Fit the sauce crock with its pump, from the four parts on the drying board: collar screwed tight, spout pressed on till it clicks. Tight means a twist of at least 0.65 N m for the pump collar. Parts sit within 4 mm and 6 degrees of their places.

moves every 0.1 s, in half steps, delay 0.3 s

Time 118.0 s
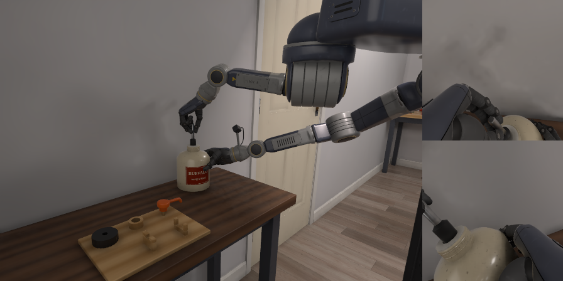C513 R488579493417541462459500591096t515480618i521613620m504612623r488611620l472603603e614538473 L483544490506597524597500477002t516463625i525443626m506449624r490458560l478460554e580505450

L502512499498500501500
L502524499
L503528497
L503526497501500502500
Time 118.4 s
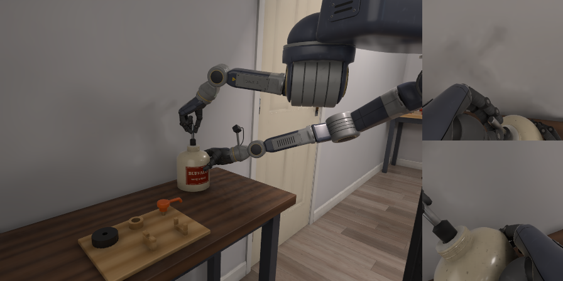C513 R488579493417541462459500591096t515480618i521613620m504612623r488611620l472603603e614537473 L483544490506597524597500477002t516463625i525443626m506449624r490458560l478460554e580505450

L502522499
L502516499t501497499i499503499
L502508499t500499500i500501500
L502502499500502500500t500501500i500499500m500499500
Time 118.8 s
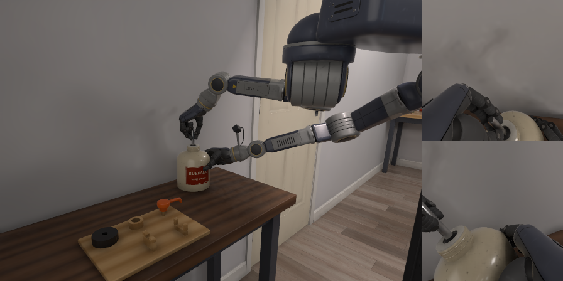C513 R488579493417541462459500591096t515480618i521613621m504612623r488611620l472603603e614537473 L483550490505597524597501477002t516463625i525443626m506449624r490458560l478460554e580509449

L502498499t500502500i500498500m500497500
Lt500503500i500497500m500496500
Lt500504500i500496500m500495500
L500496497500498500500t500511500i499490500m500486501r500500502l500500502
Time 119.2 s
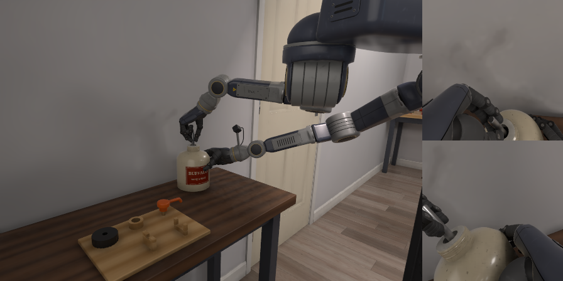C513 R488579493417541462459500591096t515480618i521613621m504612623r488611620l472603603e614537473 L483552490505597524597501476004t515464625i525442626m506449624r490458560l478460554e580510449

L499478493t500518500i499483499m500479501r500502503
L500454487t500523500i499478499m500474501r500502503
L498434479500498500500t500524499i500476499m500474500r500501503l500500502e495460507
L493426470500496500500t500516499e494452508
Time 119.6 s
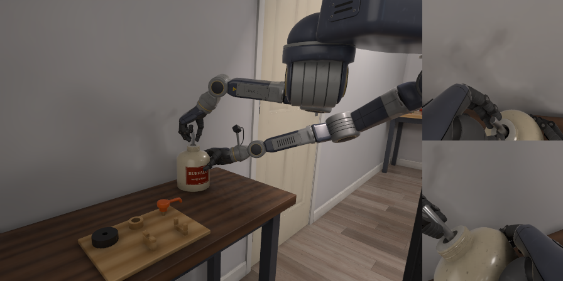C513 R488579493417541462459500591096t515480618i521612621m504612623r488611620l472603603e614537473 L483551489505597524597501477021t515472625i524434626m506438625r490459561l478460555e580510449

L478448446497490500500i500492500r500500502
L463482422493482498500r500500502l501500501
L454506411493476498500l501500501
L452518409493474498500e465508511
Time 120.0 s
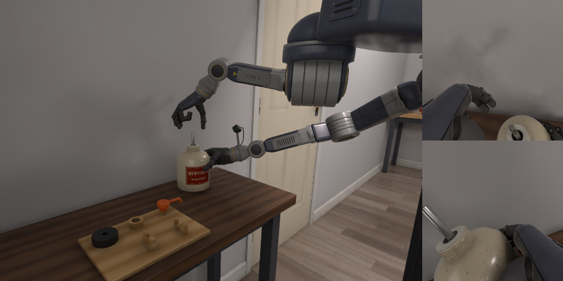C513 R488579493417541462459500591096t515480618i521613620m504612623r488611620l472603603e614537473 L482538484504597524598501479073t515497624i524408625m506409625r490460564l478460558e580503450

L454526408493474498500l500501501e462508511
L453526407493474498500e455510512
L451528408492474499500
L452528409492474499500
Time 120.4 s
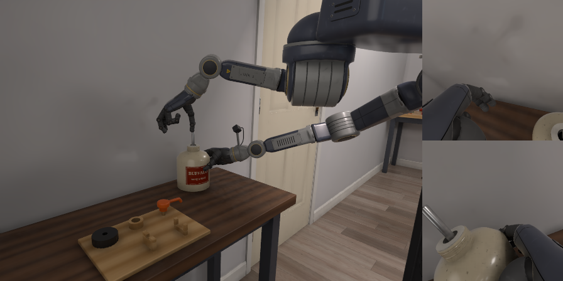C513 R488579493417541462459500591096t515480618i521612621m504612623r488611620l472603603e614537473 L471540465502598519600499497076t515499624i524407626m506408625r490460566l479460559e574502452

L454532411493474498500
L455534410493474498500e441516505
L455538412493476498500e442518502
L456542414492476499500e436526496
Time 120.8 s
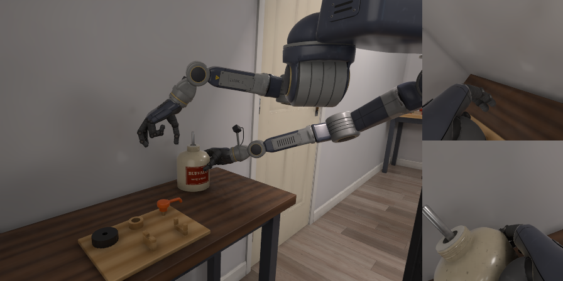C513 R488579493417541462459500591096t515480618i521612621m504612623r488611620l472603603e614537473 L460546445500599514598498517076t515499624i524407626m506408625r490460566l478461559e563505455

L456546414493476501500e440528493
L459548417494476500500e438532489
L459552420494478500500e437534485
L459554420494478500500
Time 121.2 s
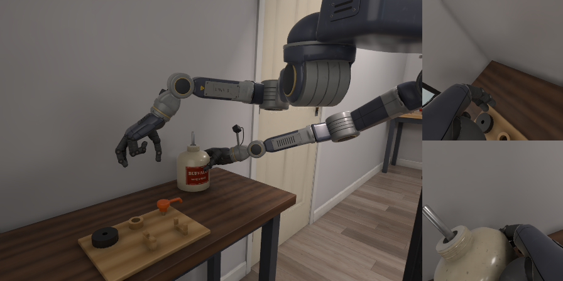C513 R488579493417541462459500591096t515480618i521612621m504612623r488611620l472603603e614537473 L450555425500600508593498535076t515499624i524407626m506408625r490460566l478461559e550510455

L461556423493478498500
L462552427494478500500
L471542441496482501500
L481530456496488501500
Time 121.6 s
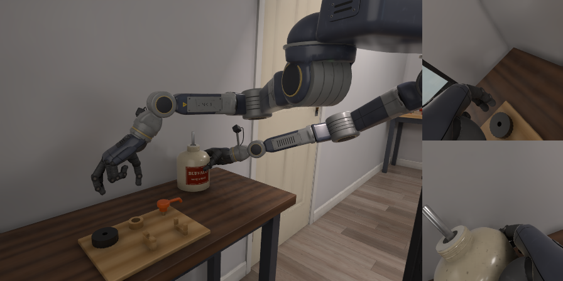C513 R488579493417541462459500591096t515480618i521612621m504612623r488611620l472603603e614537473 L440567408500600504586498551076t515499624i524407626m506408625r490460566l478461559e535516452

L491516476
L499504493498498501500
hold
L503496500
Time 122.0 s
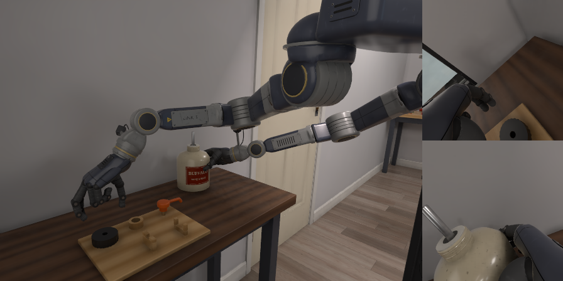C513 R488579493417541462459500591096t515480618i521612621m504612623r488611620l472603603e614537473 L434576396500600500579500561076t515499624i524407626m506408625r490460566l478461559e525523447

hold
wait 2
L503496500
hold
hold
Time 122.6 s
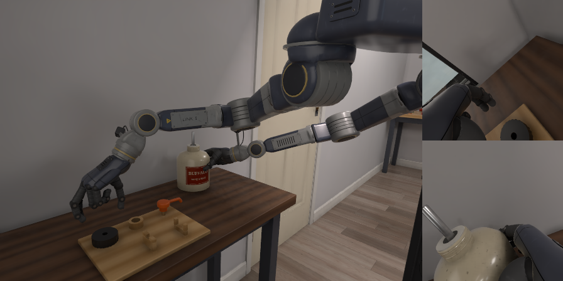C513 R488579493417541462459500591096t515480618i521612621m504612623r488611620l472603603e614537473 L434576396500600500579500561076t515499624i524407626m506408625r490460566l478461559e525524446

hold
L502522499t500499500i500501500m500501500e500506497
Rt499504502i501495503r500499500 L503548500e502518493
L503562500e504528489
L503564500500500500500
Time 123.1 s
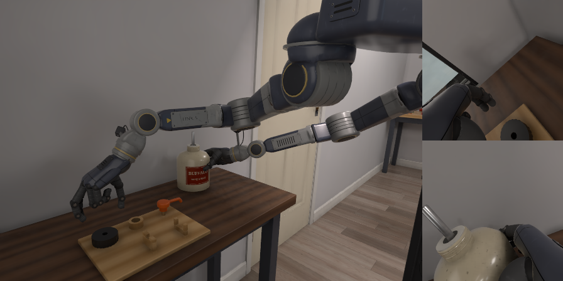C513 R488579493417541462459500591096t515480618i521612621m504612623r488611620l472603603e614537473 L434576396500600500579500561076t515499624i524407626m506408625r490460566l478461559e525524446

L503554497
L503538497
L502518499
L502504499
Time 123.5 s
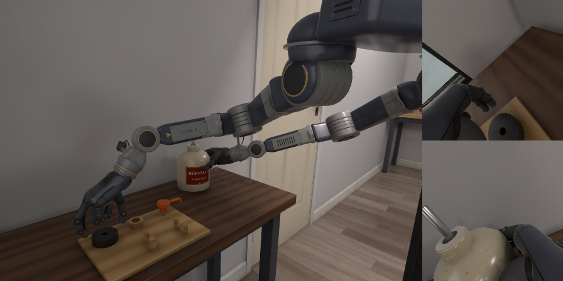C513 R488579493417541462459500591096t515480619i522614620m504611623r488609620l472603603e614537473 L434588396500600500579500561075t515498624i524408626m506409625r490460566l478461559e526529444

hold
Lt500494500i500503500m500504500
Lm500505500
Lt500494500i500503500m500505500
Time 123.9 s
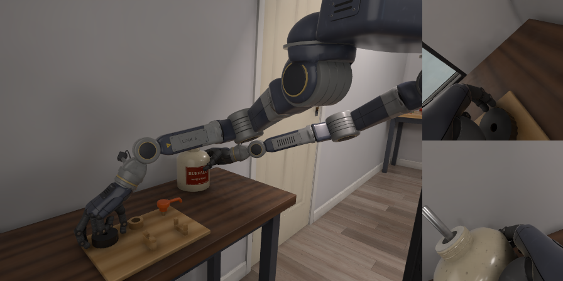C513 R488579493417541462459500591096t515480619i522614620m504611623r488609620l472603603e614537473 L434594396500600500579500561075t515498624i524408626m506409625r490460566l478461559e526532443

Lt500494500i500504500m500505500
Lt500495500m500505500
Lt500495500i500504500m500505500
Lt500496500i500504500m500505500
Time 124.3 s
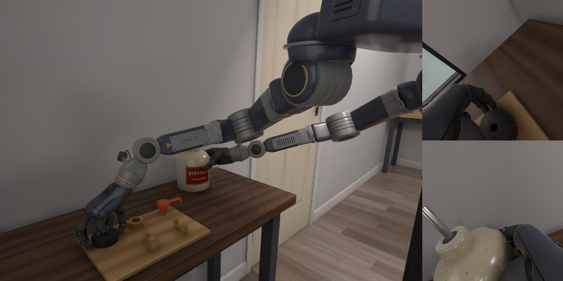C513 R488579493417541462459500591096t515480619i522614620m504611623r488609620l472603603e614537473 L434594396500600500579500561064t515492624i524411626m506414625r490460566l478461559e526532443

Lt500501500i500504500m500499500
Li500504500m500499500
Lt500498500i500499500m500502500
Ri499493502m500499500 Lt500492500i500501500m500505500r500499499l501500499
Lt500487499i500503499m500506499r500500497l501500497
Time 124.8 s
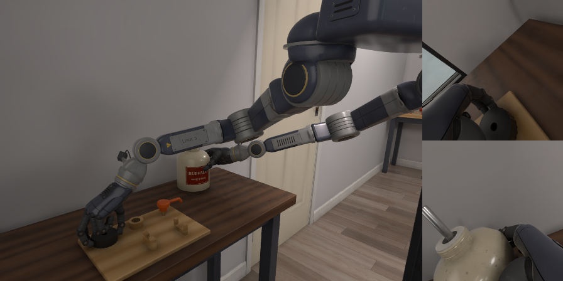C513 R488579493417541462459500591096t515480619i522614620m504611623r488609620l472603603e614537473 L434594396500600500579500561057t515490624i524417626m506417625r490460566l478461559e526532443

L502496499t500487499i500505500m500506499
L503478500i499506500m500507499r500500497l501500497
Rt500503501m500497501 L504454502t501488499r500500497l501499498
L508430509r500500497l501499498e503464519
L511414519r500500497l500500498e508454525
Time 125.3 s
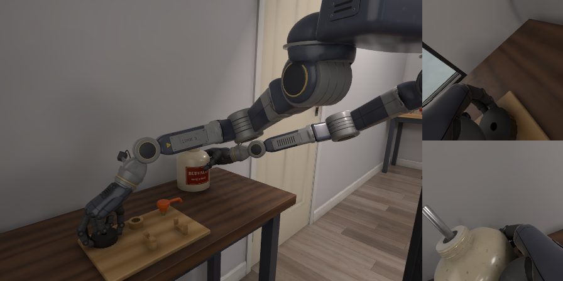C513 R488579493417541462458500591096t515480619i521613620m504612622r488610620l472603603e614537473 L434594396500600500579500561055t515487624i524417625m506418626r490460564l479461557e526532443

L517408530500498500500e519454526
L524408538r500499497l500500498e528458524
L530418551e536464522
L536430564499498498500e545472519
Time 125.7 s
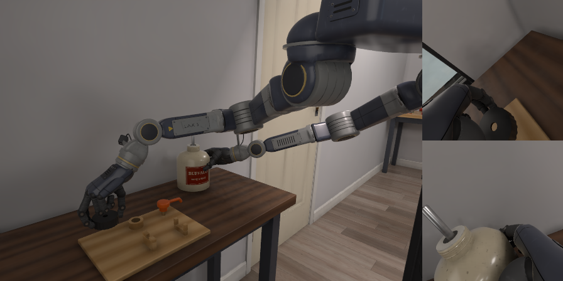C513 R488579493417541462458500591096t515480619i521613620m504612623r488610620l472603603e614537473 L435580399500600500579500561054t515488624i523417626m506418626r490460560l479460554e527525447

L539442574r499499499l500499499e554478517
L543450582502498499500
L544458583502498499500
L544460583500498500500r500499499l500499499
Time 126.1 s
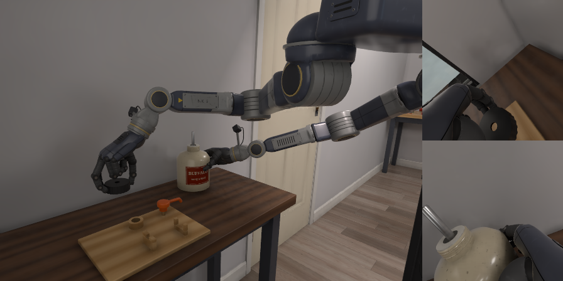C513 R488579493417541462458500591096t515480619i521613620m504612623r488610620l472603603e614537474 L441562410500600500578500562054t515488624i523418626m506418626r491459558l479460552e536517452

L545460585
L545460585e542482504
L545462585502498499500e537478503
L545462585e528480502
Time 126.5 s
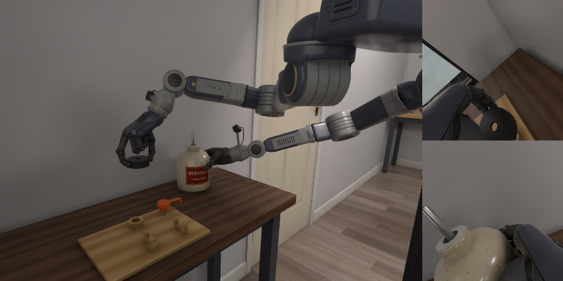C513 R488579493417541462458500591096t515480619i521613620m504612623r488610620l472603603e614536474 L451552428500600500577500564054t515488624i523418626m506418626r490459557l478459551e549514454

Ri501494503 L544462583500498500500e523480502
L544464583
L547468586
L545474588502498499500
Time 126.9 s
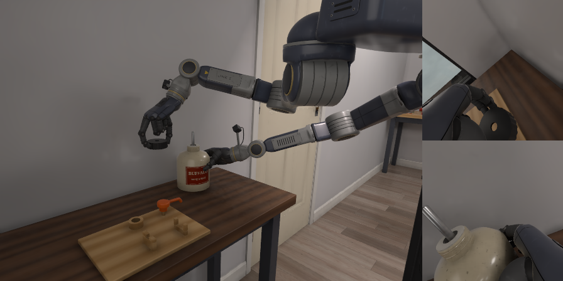C513 R488579493417541462458500591096t515480619i521613620m504612623r488610620l472603603e614537474 L461544448500600500577500564054t515488624i523418626m506418626r490458556l478458551e558510455

L545484588e500482503
L546492589e495480504
L547502586e493482504
L543510579500498500500
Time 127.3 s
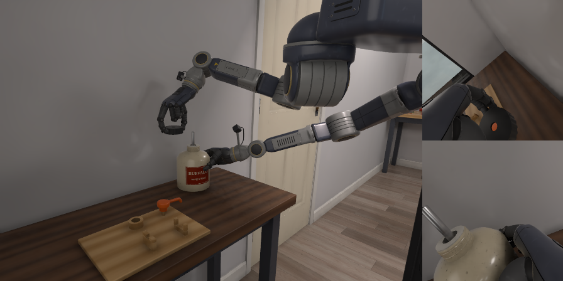C513 R488579493417541462458500591096t515480619i521613621m504612623r488610620l472603603e614537473 L470537467499600500576500566054t515488624i523418626m506418626r490458556l478458551e562507455

L531520555
L516524528
L506516510
hold
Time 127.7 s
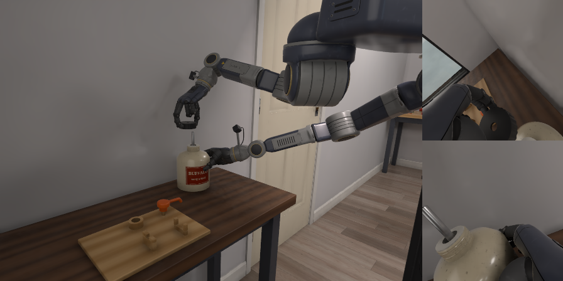C513 R488579493417541462458500591096t515480619i522613621m504612623r488610620l472603603e614537473 L480537486499600500575501566054t515488624i523418626m506418626r490458556l478458551e561504455

L502500499502500499500
hold
hold
L503506497
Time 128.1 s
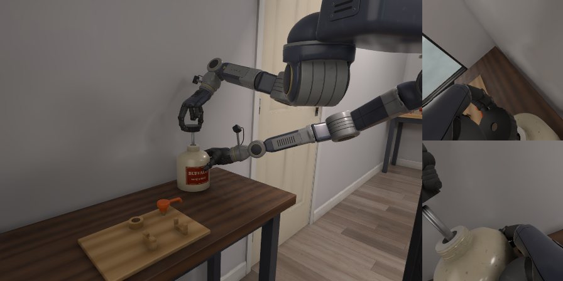C513 R488579493417541462458500591096t516480619i522613621m504611623r488610620l472603603e614537473 L482541491500600500575501567054t515488624i523418626m506418626r490458556l478458551e560505455

L506514500
L506518500
L504516499
Rt498503500i499493502 L503514497
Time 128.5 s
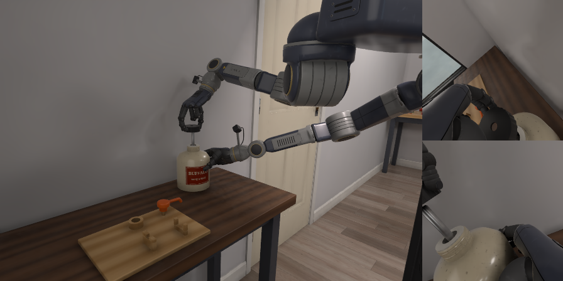C513 R488579493417541462458500591096t516480619i522613621m504611623r488610620l472603603e614537473 L483542491500600500575500567054t515488624i523418626m506418626r490458556l478458551e560505455

L503510497
L502508499
L500508497
hold
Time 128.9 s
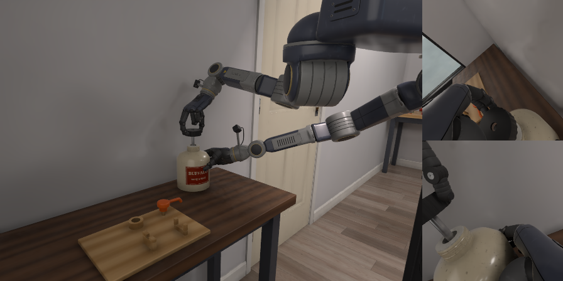C513 R488579493417541462458500591096t515480619i521613621m504611623r488610620l472603603e614537473 L484545491500600500575500567054t515488624i523418626m506418626r490458556l478458551e561507455

hold
hold
hold
hold
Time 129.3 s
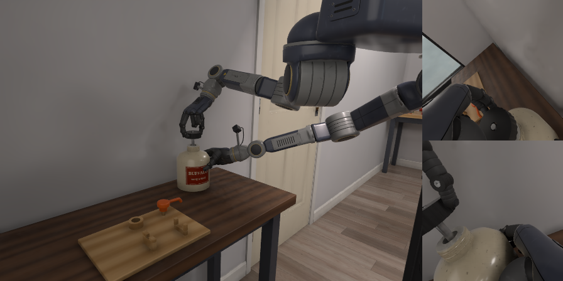C513 R488579493417541462459500591096t515480618i521612621m504611623r488610620l472603603e614537473 L483547491500600500575500567054t515488624i523418626m506418626r490458556l478458551e561508455

L502500499
hold
L502500496
hold
Rt500504501i500495502
L502500499500498500500
L500504497500488500500
L500510497500478500500t500489499i500505500r500499499
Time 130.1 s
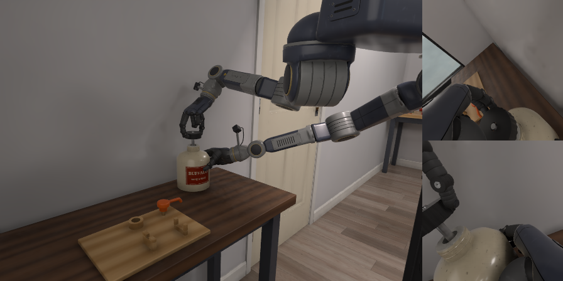C513 R488579493417541462459500591096t515480618i521612621m504611623r488610620l472603603e614537473 L484548491500600500575500567054t515488624i523418626m506418626r490458556l478458551e561508455

L500514497500470500500
L499514498500466500500
L500514500502466499500e449480504
L502516499502468499500
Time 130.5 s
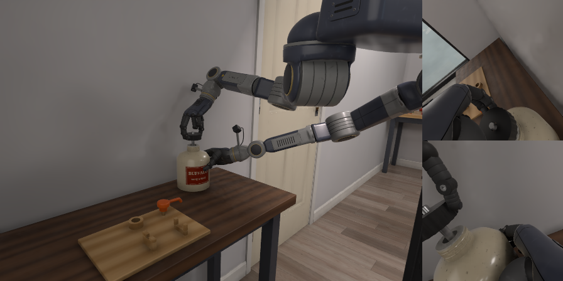C513 R488579493417541462459500591096t516480618i521612621m504611623r488610620l472603603e614537473 L484549491500600500566500575054t515488624i524418626m506418626r490458556l478458551e558508455

L502516499500474500500
L500516497500480500500
Rt498504502 L502514496
L502512496502502499500
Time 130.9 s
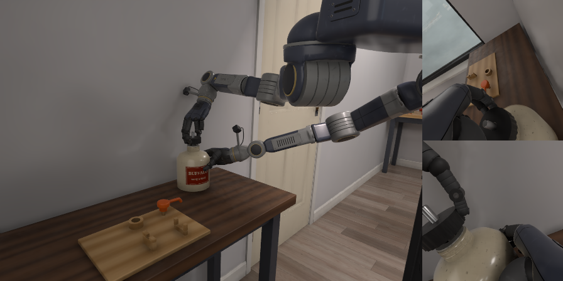C513 R488579493417541462459500591096t516480618i521612621m504611623r488610620l472603603e614537473 L483553491500600500546500589054t515488624i524418626m506418626r490457556l478458551e549505456

L503508497502526499500
L503502497500552500500
L503502497500578500500e593534492
L503504497500596500500
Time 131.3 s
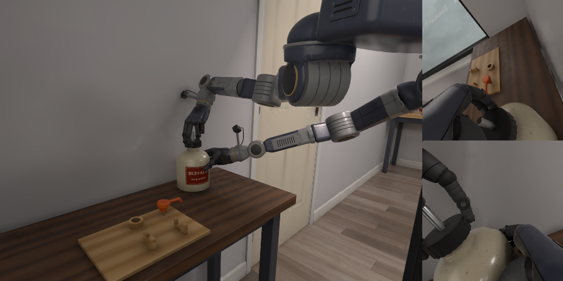C513 R488579493417541462459500591096t515480619i521612621m504611623r488610620l472603603e614537473 L483556491501600501543499590054t515488624i524418626m506419626r490457556l478458551e545506455

L503502497501602502500e596532477
L503502497501602502500
L503502497500598503500e560506481
L503502497500592503500
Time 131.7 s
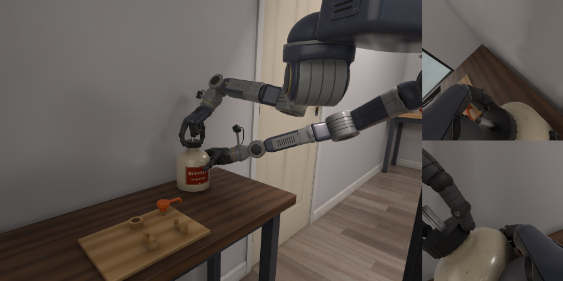C513 R488579493417541462458500591096t515480619i521613620m504612623r488610620l472603603e614536473 L484556491501600501587499550054t516488624i524418626m506419625r490457556l478458551e564513453

L502502496500586500500
L502502496500584500500
L502502496501584502500e484486509
L502502496501586502500
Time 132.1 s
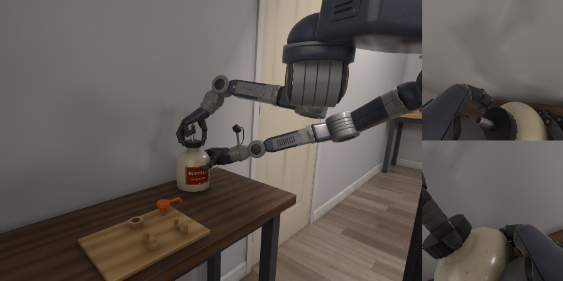C513 R488579493417541462458501591096t515480619i521613620m504612623r488610620l472603603e614537473 L483556491501600500598499482054t516488624i524417626m506419625r490457556l478458551e578514449

L502502496500586500500
L502502496500592500500
L502502496500600500500t498490499e415490520
L502502496502604499500
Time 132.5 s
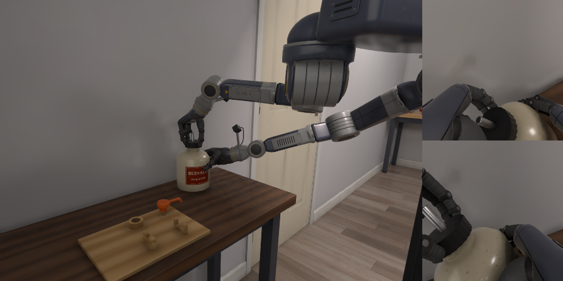C513 R488579493417541462458500591096t515480619i521613620m504612623r488610620l472603603e614537473 L483556491501600500569500427054t516487624i524417626m506418626r490457556l478458551e575511451

L502502496502604499500e397494508
L499502496503604500500
L499502496503604500500e394500492
L500502497500604500500
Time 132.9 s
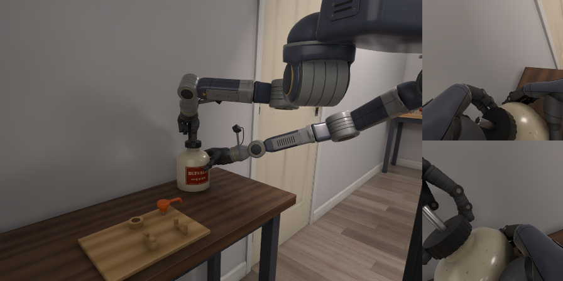C513 R488579493417541462458500591096t515480619i521613620m504612623r488610620l472603603e614537473 L483556491501600500502500400054t515487624i524417626m506418626r490457556l478458551e558509455

L500502497500604500500
L500502497502592499500e414492476
L502502496502574499500
L502502496500546500500
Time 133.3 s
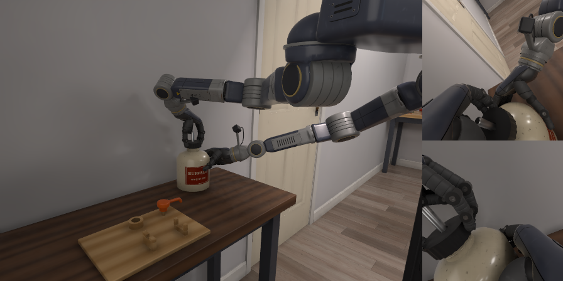C513 R488579493417541462458500591096t515480619i521613620m504612623r488610620l472603603e614537473 L483557491500600500431500427054t515487624i524417626m506418626r490457556l478458551e536509454

L500500494500520500500
Lt501490499
hold
Lt502491500m500506499
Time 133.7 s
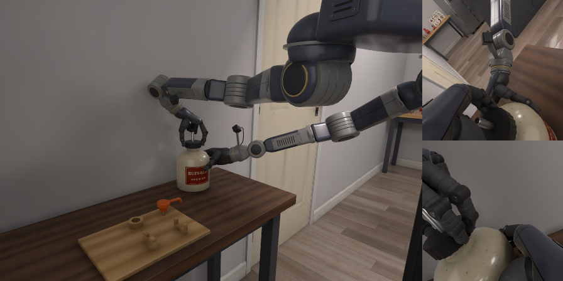C513 R488579493417541462458500591096t515480619i521613621m504612623r488610620l472603603e614537473 L483557491501600500406501465054t514487624i524417626m506418626r490457556l478458551e522507450

Lt501496500i500502500m500503500
L500502497501502502500t499500500i500499500m500499500
Lt500502500i500498500m500498500
L502500496498502501500t500503500i500497500m500497500
L503500497498500501500t500504500i500496500m500497500
L502498499500496500500t500506500i500495500m500495500r500501502l500501501
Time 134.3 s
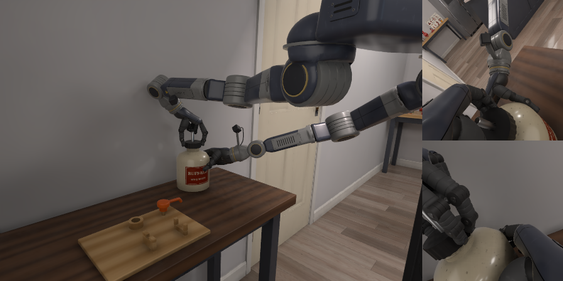C513 R488579493417541462458500591096t515480619i521613621m504612623r488610620l472603603e614537473 L483557491501600500406501467056t514488624i524416626m506417626r490457556l478458551e522507449

L504498499500478500500t501505500i500498500m501496500r500502506l500502505
L503498497500456500500r500501504l500501504
L504498499500432500500m501500499r500502504l501502504e558504519
L503498500500412500500r500501505l501501504
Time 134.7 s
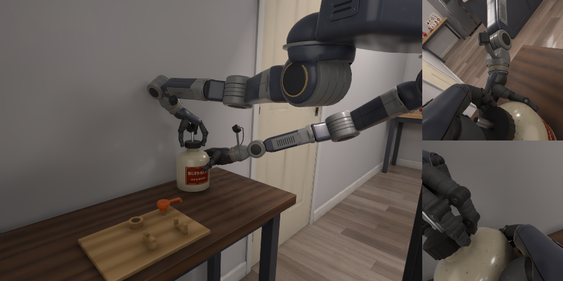C513 R488579493417541462458500591096t515480619i521613621m504612623r488610620l472603603e614537473 L483557491500600500406500466065t514492624i524412626m505413626r490458556l478459551e522507449

Rt499503501i500494503 L504498499500402500500l501501504
L504498499498400501500e591498515
L503496500498400501500r500500502
L502496499498400501500
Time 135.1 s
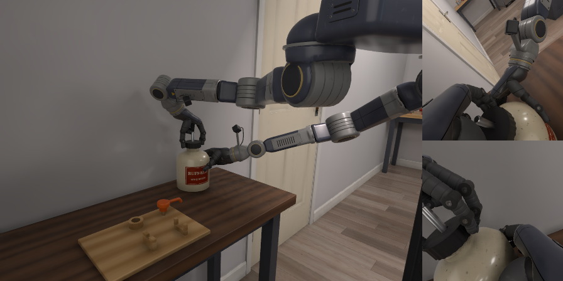C513 R488579493417541462458500591096t515480619i521613621m504612623r488610620l472603603e614538473 L483557491501600500433501426069t515495624i524411626m507411625r490460562l479461557e534508453

L503498497498400501500e601506493
L502498499498400501500
L502498499498404501500e587508482
L502498499500408503500e571500482
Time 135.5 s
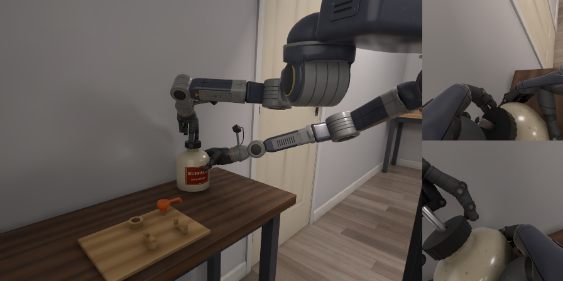C513 R488579493417541462459500591096t515480619i521613621m504611623r488610620l472603603e614537473 L483557491501600500504500400069t515495624i524411626m507411625r490460566l479461559e555509455

L501498502500414503500e552496485
L501498502498418501500
L501498502498420501500
L501498502498418501500
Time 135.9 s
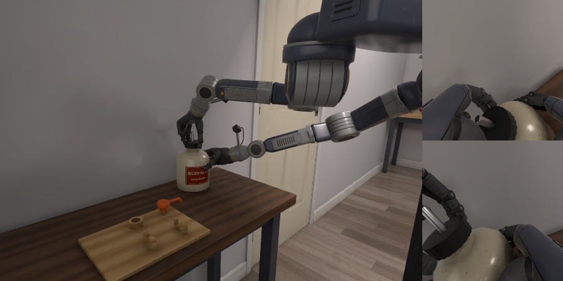C513 R488579493417541462459500591096t515480619i521613621m504611623r488610620l472603603e614537473 L483557490501600500570499428069t515495624i524411626m507411625r490460566l479461559e574509452

L501498502498416501500
L499498498497412500500e459512511
L499500498499404498500
L500498500500400500500e418482524
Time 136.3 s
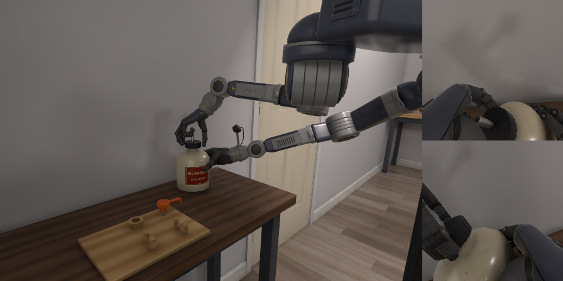C513 R488579493417541462459500591096t515480619i521613621m504611623r488610620l472603603e614537473 L483557491501600501598499482069t515495624i524411626m507411625r490460566l479461559e578513449

L500498497500398500500e403464524
L500496497500408500500t500495500i500503499m500505500
L500498497502424499500
L500498497502450499500t500495500i500504499m500505500
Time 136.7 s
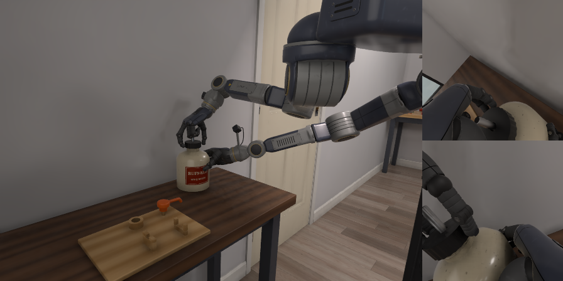C513 R488579493417541462459500591096t515480619i521613621m504611623r488610620l472603603e614537473 L483557491500600500586500551069t515495624i524411626m507411625r490460566l479461559e566513453

Lt500495500i500506500m500505500
Lt501500500i500506500m500505500
Lt500501500i500506500m500505500
Lt500498500i500501500m499500500
